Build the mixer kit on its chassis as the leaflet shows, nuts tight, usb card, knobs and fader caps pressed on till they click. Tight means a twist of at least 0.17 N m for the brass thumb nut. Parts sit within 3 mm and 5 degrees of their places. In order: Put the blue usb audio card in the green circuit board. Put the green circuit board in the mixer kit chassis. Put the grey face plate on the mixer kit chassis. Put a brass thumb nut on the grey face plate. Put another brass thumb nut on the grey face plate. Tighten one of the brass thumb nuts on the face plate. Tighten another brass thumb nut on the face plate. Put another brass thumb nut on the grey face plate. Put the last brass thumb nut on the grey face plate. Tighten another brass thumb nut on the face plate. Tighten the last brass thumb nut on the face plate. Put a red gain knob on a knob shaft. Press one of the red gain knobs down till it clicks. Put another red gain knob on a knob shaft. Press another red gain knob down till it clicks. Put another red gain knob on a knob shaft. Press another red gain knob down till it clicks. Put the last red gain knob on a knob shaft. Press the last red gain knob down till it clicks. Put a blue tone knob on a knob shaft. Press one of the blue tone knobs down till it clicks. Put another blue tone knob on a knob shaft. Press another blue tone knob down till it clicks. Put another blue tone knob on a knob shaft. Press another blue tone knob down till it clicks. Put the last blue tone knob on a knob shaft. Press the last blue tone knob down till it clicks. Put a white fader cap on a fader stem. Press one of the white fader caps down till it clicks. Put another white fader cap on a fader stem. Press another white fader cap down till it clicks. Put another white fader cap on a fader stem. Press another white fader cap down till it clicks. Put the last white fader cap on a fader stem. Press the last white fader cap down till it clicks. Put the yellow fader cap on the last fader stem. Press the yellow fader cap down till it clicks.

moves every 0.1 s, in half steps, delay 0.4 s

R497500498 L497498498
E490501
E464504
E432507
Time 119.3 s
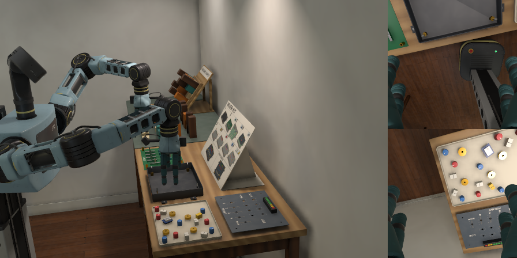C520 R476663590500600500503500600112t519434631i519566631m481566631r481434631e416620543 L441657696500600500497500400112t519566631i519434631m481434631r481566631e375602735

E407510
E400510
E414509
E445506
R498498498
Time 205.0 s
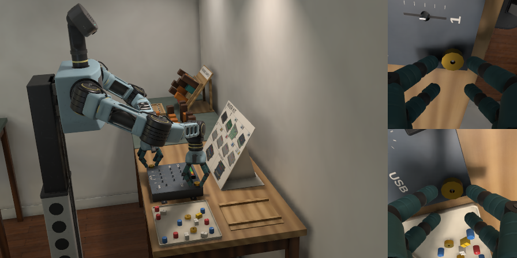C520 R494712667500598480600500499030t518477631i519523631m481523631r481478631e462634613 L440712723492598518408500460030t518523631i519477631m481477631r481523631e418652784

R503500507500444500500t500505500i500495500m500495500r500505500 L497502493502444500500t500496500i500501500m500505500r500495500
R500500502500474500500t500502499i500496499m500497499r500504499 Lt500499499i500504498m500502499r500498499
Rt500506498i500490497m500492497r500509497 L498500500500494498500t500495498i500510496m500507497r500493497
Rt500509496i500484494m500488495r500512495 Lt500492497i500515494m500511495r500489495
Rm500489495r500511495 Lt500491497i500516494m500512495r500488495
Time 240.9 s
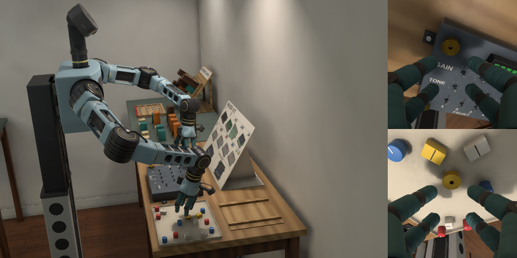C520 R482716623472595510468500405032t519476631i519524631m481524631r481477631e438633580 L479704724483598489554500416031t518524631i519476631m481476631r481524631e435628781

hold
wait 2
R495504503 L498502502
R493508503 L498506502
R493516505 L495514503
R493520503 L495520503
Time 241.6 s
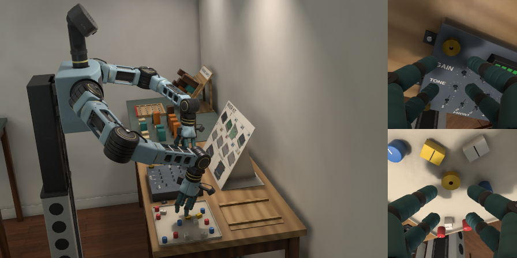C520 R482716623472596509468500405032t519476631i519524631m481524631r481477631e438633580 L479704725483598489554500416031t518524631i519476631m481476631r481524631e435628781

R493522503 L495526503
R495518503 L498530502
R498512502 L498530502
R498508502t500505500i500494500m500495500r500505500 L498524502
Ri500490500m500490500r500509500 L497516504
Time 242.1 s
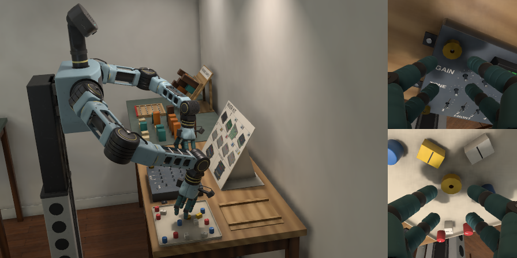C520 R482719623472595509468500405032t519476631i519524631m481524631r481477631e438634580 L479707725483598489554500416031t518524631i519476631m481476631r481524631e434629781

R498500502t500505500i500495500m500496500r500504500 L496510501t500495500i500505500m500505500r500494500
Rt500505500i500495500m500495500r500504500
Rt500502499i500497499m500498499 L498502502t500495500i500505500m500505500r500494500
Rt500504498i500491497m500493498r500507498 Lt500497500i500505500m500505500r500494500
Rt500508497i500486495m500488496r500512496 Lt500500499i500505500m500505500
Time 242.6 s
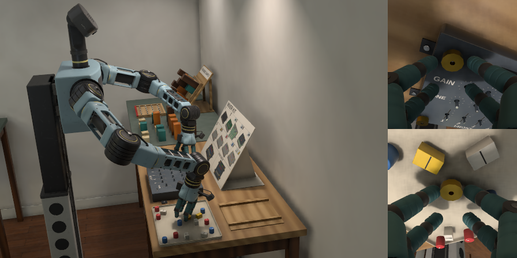C520 R481722623472595509468500405022t519480631i519518631m481518631r481482631e438636581 L479712725483598489554500416031t518523631i519476631m481476631r481524631e434632779

Rm500490496r500510496 Lt500496499i500504499m500503499r500496499
Rt500504499i500492497m500498499r500502499 Lt500493497i500510496m500507497r500492496
Rt500503499i500494498m500504501r500496501 Lt500489496i500515494m500512495r500488494
Lr500489495
Lt500489497
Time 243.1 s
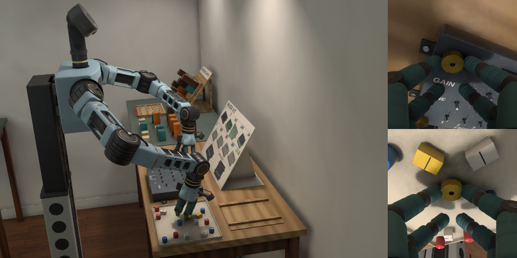C520 R481722623472596509468500405018t519482631i519517631m481510629r481491629e439636581 L479713725483598489554500416022t518520631i519481632m481484631r481515631e434633779

R498496502 L498498502t500490497
R495482503500496500500e504490499 Lr500497499
R493464505500488500500e503482495
R485438511500466500500
R478420520500442500500
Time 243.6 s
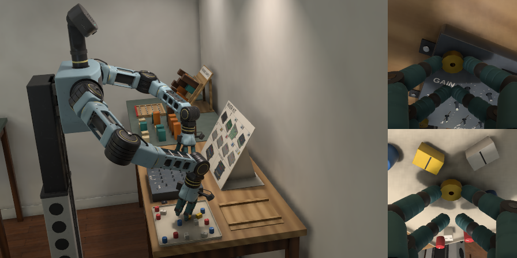C520 R481722623472596509468500405019t519481631i519517631m481511629r481489629e439636581 L479713725483598489554500416019t518518631i519482631m481493627r481506627e434633779

R470426529500416500500t500505499i500493498m500498500r500501500
R465448534500398500500t500506498i500491497m500497499r500503499
R462472539500386500500t500507498i500489496m500495498r500504498
R463488542498380502500t500508497i500488495m500495498r500505498
R465496542498380502500i500486495m500495498r500505498
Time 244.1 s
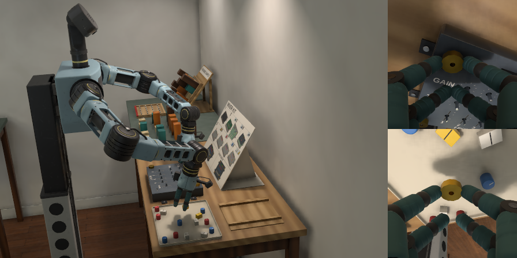C520 R479711625471596502493500400019t519481631i519517631m481512629r481489629e438631579 L479713725483598489554500416019t518518631i519482631m481493627r481506627e434632779

R469498545500382502500t500509497
R471498545500382500500m500497499
R470498547500382500500r500503499
R469498551500382500500
R471498553500382502500e520502520
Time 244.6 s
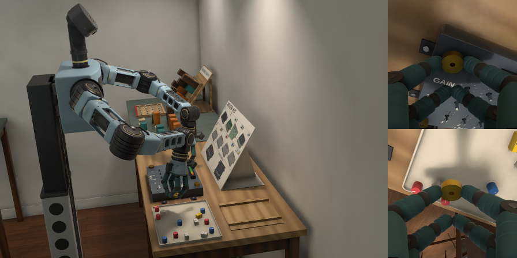C520 R471706633481596478575500433018t519482630i519516631m481507627r481493627e442632583 L479713725483598489554500416019t518518631i519482631m481493627r481506627e434632779

R471500555500382502500
R470500557500382500500
R470498559502382500500
R469498561502384500500
R468498557500390500500
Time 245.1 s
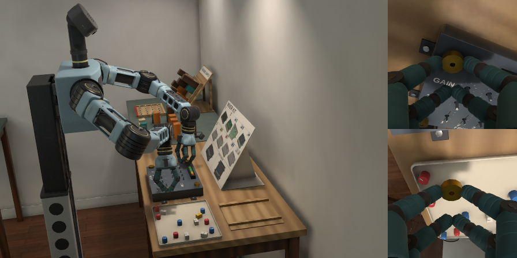C520 R466706644506596471598500522018t519482630i519517631m481507627r481493627e446634587 L479713725483598489554500416019t518518631i519482631m481493627r481506627e434632779

R469498553500402500500
R476498540500426500500
R482498527500452500500
R491498515500476500500
Rt500506498i500488495m500499499r500501499
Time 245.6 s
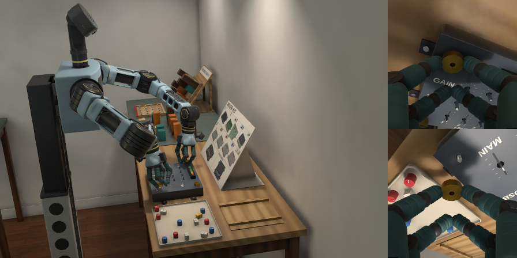C520 R460706658527596488542500591018t519482630i519517631m481507627r481493627e449634591 L479713725483598489554500416019t518518631i519482631m481493627r481506627e434632779

Rt500503499i500492497m500504501r500497501
Ri500494498m500505502r500495502 Li500515494
hold
hold
hold
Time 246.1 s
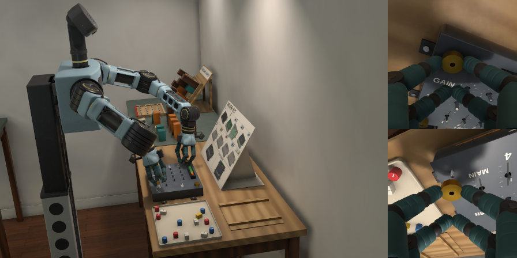C520 R457706663529596496514500599018t519482630i519516631m481507627r481493627e451634592 L479713725483598489554500416019t518518631i519482631m481493627r481506627e434632779

R497500504
hold
R497500504500498500500
hold
hold
hold
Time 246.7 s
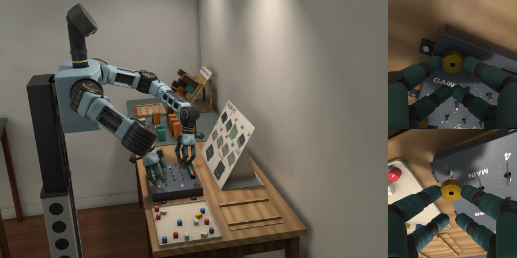C520 R457706663529596496514500599019t519481630i519517631m481511629r481489629e451634592 L479713725483598489554500416019t518518631i519483631m481493627r481506627e434632779

R498500502
R498506502
R498510502
R498512500502500498500
R498512500
R496510499
R498510502
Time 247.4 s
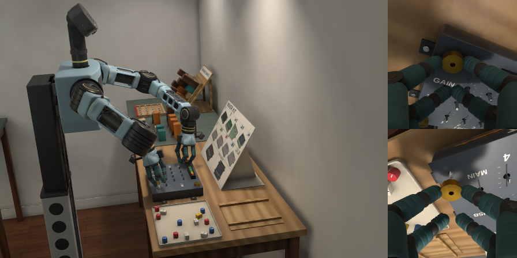C520 R457706663529596496513500599019t519481630i519517631m481511629r481489629e451634592 L479713725483598489554500416019t518518631i519483631m481493627r481506627e434632779

R498510502
R498512502
R496512499
R498512500
R498510502
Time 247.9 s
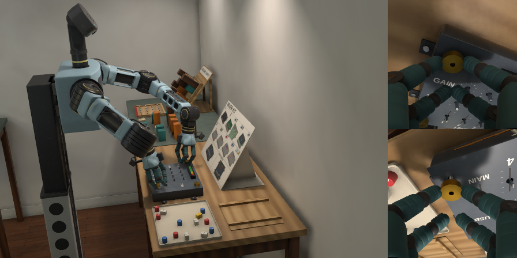C520 R457709663529596497513499599019t519481630i519517631m481511629r481489629e450635592 L479713725483598489554500416019t518518631i519483631m481493627r481506627e434632779

hold
R498500502
Ri500493498m500499500r500501500
Rt500505499i500492497m500498499r500502499
Rt500504499i500494498m500500499r500500499
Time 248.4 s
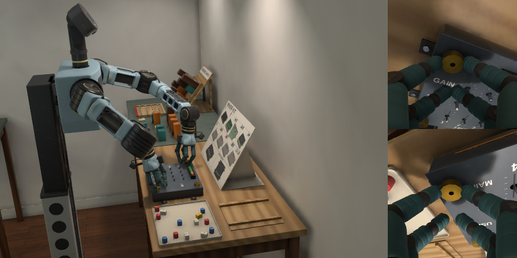C520 R457712663529596497513499599019t519481630i519517631m481511629r481489629e450636593 L479713725483598489554500416019t518518631i519483631m481493627r481506627e434632779

R498500500500516500500m500501500r500499500 L497498504500514500500
R496500497500542500500 L495498507500540500500e508492489
R495500493500576500500 L494498511500576500500e514492480
R492500490500606500500t500505499i500493498m500499500r500501500 L495498515500608498500e517488477
R490500490500628498500t500506498i500491497m500497499r500503499 L498498518500628498500e515488476
R487500491498638498500t500507498i500490496m500496498r500504498 L500498518500636500500e513490478
R485500493498640500500t500508498i500488496m500495498r500505498 L504498519500640500500e512488482
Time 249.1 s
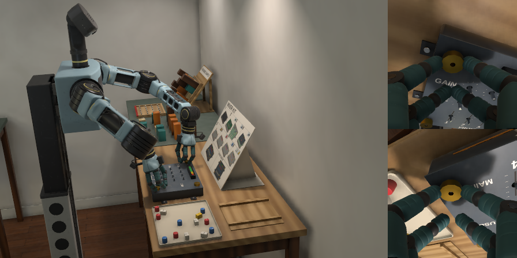C520 R457712663529596494524499597019t518481631i519516631m481511629r481489629e450637594 L478713725482598491545500411019t518518631i519483631m481493627r481506627e435632778

R482500496500640500500t500509497i500487495m500495498r500505498 L509498516500640500500e511484486
R482500500500640500500r500504499 L511498515500640500500e507482493
R481500502500640500500i500486495m500497499 L514498511500640500500e507480497
R482500507498640500500r500503499 L515498507500640500500e504482503
R484500509498640500500 L516498503500640498500e500482510
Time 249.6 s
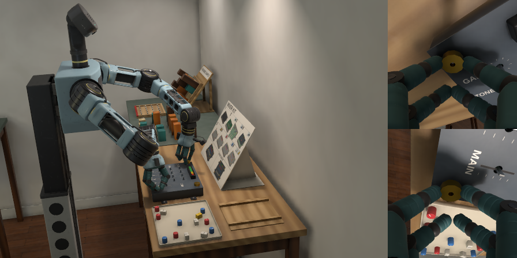C520 R455712660511596473593499536018t518481631i519516630m481508627r481492627e449646600 L478713729483598509452500412019t518518631i519483631m481493627r481506627e438629774

R487500514498640500500 L515498499500640498500e500482512
R489500514500640500500 L515498495500640500500e497480516
R493500515500640498500 L514498493500640500500e496480518
R496500518500638498500 L511498488500640500500e494484519
R499500516500638500500 L507498485500640500500e491482523
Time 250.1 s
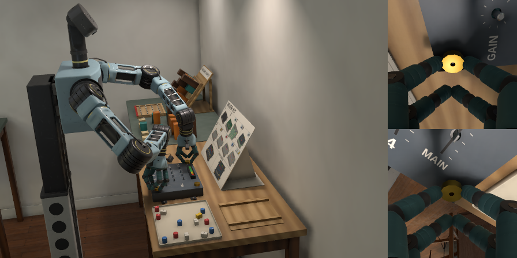C520 R450712660480595478573499432018t518482630i519516631m481507627r481493627e444652599 L482713732501598520400500504019t519518631i519483631m481493627r481506627e439625774

R503500517500640500500 L503498484500640500500e492488521
R505500513500640500500 L499498484500640500500e492488519
R508500512500640500500 L495498485500640500500e493492517
R510500510500640500500e457490469 L491498486500640500500e493494513
R513500507500640500500e458496477 L488498487500640500500e494500509
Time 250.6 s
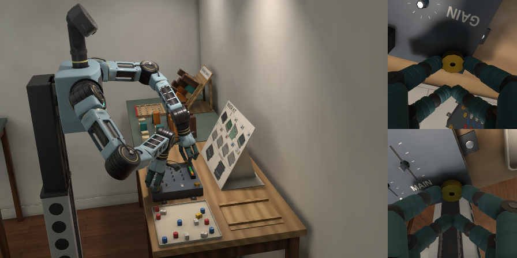C520 R449712664471596508471499404018t518482630i519517631m481507627r481493627e434653591 L486713729518598508460500592019t519518631i519483631m481493627r481506627e438621779

R514500503502640500500 L486498489500640500500e497508504
R512500500502640500500 L483498493498640500500e498514502
R513500496500640500500 L480498496498640500500e498516498
R511500494500640500500 L480498500500640500500e502518490
R508500491500628500500 L481498502500628500500t500492498i500516494e505516485
